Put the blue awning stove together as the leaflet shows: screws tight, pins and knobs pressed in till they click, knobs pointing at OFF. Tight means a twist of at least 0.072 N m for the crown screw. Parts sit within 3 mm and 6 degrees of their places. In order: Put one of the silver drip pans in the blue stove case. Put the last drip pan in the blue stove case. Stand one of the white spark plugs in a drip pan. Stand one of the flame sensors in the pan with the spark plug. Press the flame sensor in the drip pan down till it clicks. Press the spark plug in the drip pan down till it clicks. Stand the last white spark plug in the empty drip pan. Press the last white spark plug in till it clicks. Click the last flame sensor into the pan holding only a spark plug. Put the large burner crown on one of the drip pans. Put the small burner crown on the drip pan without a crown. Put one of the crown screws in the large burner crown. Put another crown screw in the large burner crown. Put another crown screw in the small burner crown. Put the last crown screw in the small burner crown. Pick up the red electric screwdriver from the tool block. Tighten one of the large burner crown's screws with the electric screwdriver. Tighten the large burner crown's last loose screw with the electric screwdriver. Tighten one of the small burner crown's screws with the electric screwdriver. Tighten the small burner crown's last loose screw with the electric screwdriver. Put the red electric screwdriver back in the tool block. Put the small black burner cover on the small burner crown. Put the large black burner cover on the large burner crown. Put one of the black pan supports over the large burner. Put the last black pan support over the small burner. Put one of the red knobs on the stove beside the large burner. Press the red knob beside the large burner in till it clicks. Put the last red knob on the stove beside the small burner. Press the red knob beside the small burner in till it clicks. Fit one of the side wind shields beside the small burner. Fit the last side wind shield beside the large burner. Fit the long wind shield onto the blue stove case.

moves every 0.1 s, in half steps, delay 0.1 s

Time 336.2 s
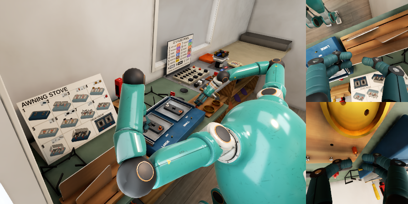C533 R573672515444583497474479406020t500481630i512518631m488518631e679605518 L483629392500600500409500458020t500519629i512482631m488482631e490599323

R494478498500500470500
R494476498500500466500e440492524
R496476498500500464500
R496476500502500464500
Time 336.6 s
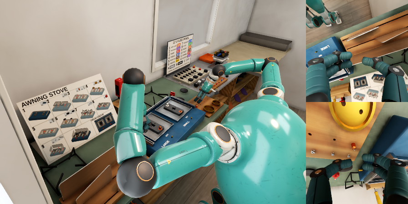C533 R572668515462593497471486406020t500481630i512518631m488518631e669604522 L483629392500600500409500458020t500519629i512482631m488482631e490599323

R494476500502500464500
R496476498502500464500
R498480498502500470500
R498484500502500476500
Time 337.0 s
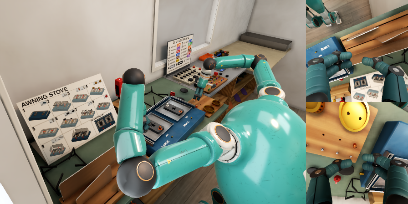C533 R572662515489599499468496405020t500481630i512518631m488518631e654603526 L483629392500600500409500458020t500519629i512482631m488482631e490599323

R498492500500500486500
hold
R500500500
hold
